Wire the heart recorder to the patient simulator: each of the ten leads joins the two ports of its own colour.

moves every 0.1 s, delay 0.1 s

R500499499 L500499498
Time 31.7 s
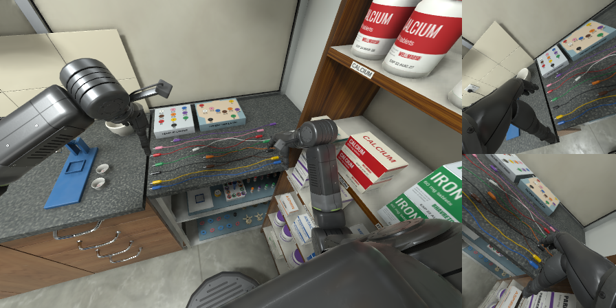C548 R545624361500600500463500593096t515488623i521606624m504606625r487607622l472604602e569626282 L441583342500600500537500407096t515512623i521394624m504394625r487393622l472396602e391560272

Lm500502500
Li498500500m500519499r500511501l500502501
Li496500500m500544485r500542494l502524507
Li495500500m502555462r502564467l506554496
Lm502542456r503552448l507562468
Li498500500m502519468r502525456l504538454
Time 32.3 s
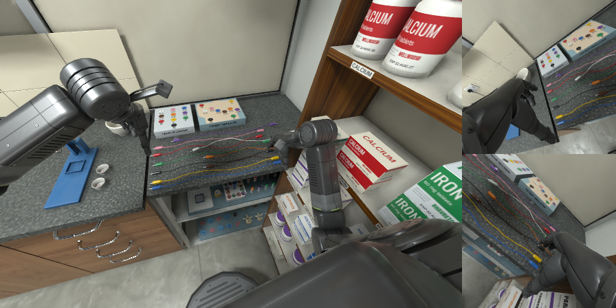C548 R545625361500600500463500593096t515488623i521606624m504606625r487607622l472604602e569626282 L441583342500600500537500407076t515512623i517395624m505447600r488449604l476436606e391560272

Ll502512462
Lm500501494r500500495l500500484
Lm500500495r500499495l501500494
Rm500498500 Ll500500498
Ri498500500m500481499r500489501l500498501
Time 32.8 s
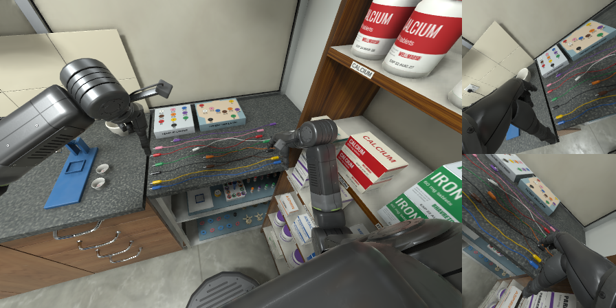C548 R545625361500600500463500593096t515488623i521606624m504606625r487607622l472604602e569626282 L441583342500600500537500407072t515512623i516395624m506457575r490460568l479461560e391560272

Ri496500500m500456485r500458494l502476507
Ri495500500m502444462r502436467l506446496
Rm502458456r503448447l507438468
Ri498500500m502482468r502476456l504462454
Rm501496486l502488462
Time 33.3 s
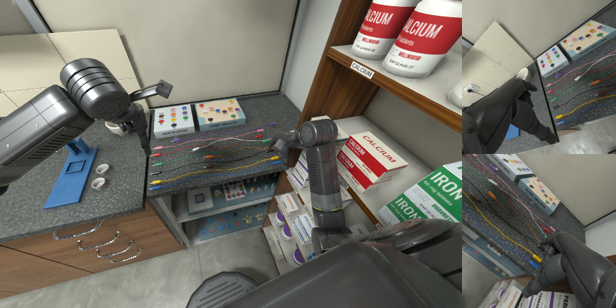C548 R545625361500600500463500593072t515488623i516604624m506545586r490540581l478542587e569626282 L441583342500600500537500407072t515512623i516395624m506457574r490460566l478461560e391560272

Rm500499494l500500484
Ri500499500m500500496r500501495l501500494
R499497498t500506501i499494501m500500497 L499498499t500494501i500505501
R500496498t500511501i499489501 L499496499t500489501i500511501
R500496499t500512501i500485498r500500499 Lt500489501i500511501
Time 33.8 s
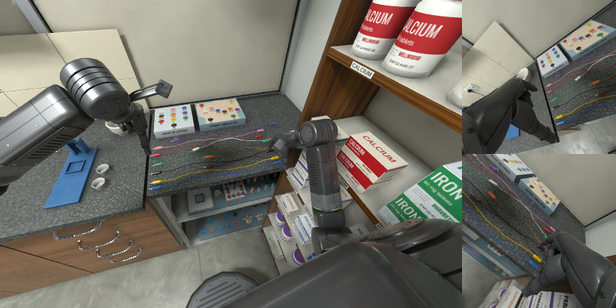C548 R545625361500600500463500593069t515489623i515603624m506544575r490540567l479539560e569626282 L441583342500600500537500407070t515511623i516396624m506457574r490460566l478461560e391560272

R500497499t500511499i500486493 Lt500489500i499512496
Rt500511494i500487486 Lt500489494i499513487
Rt500513486i501489485 Lt500488487i501514483
Rt500511484i501490490 Lt500489483i501510487
Rt501509488i502490496 Lt500495490i501503494
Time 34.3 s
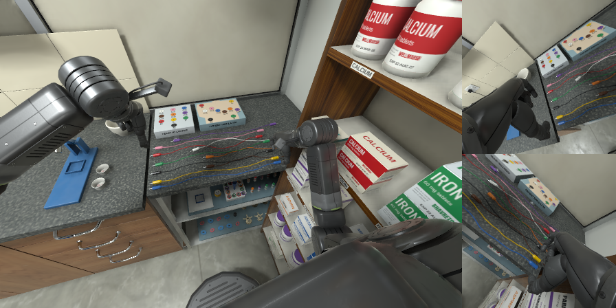C548 R545624361500600500463500593034t516512615i516578610m506544575r490540566l479539559e569626283 L440582342500600500537500407035t516489616i516421611m506457574r490460566l478461560e391560272

Rt501510494i501494499 L500498498t500495493i500501498
R500498498t501510498i501495500 L500498497t500497498i500501499r500500499
Rt501510499i500495500 L500498497t501494498i501506498m500500498r500500497l501499498
R499498498t500503499i501494498m500500498r500500499l500500499 Lt500498499i500501500m500500501r500500499l501500500
Rt500496500i500498500m500500499l500500501 Lt501500500i500499501m500500501r500500501
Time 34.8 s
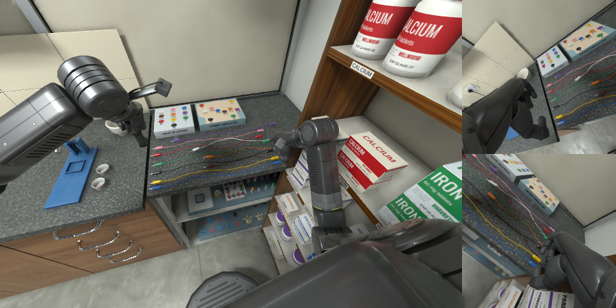C548 R545624361500600500463500593014t517526606i517568608m506544575r490540566l479539559e569626283 L441582341500600500537500407025t516481607i517426606m506457573r490460565l479461559e391559272

Rt500499500i500499500l500500501 Lt500502500l500500501
Rt501502500m500500501
hold
R498498499501500499500t500504498i501495498l500500499
R490496500502501497500t500502500i500499500l501500500 L498498499499501499500
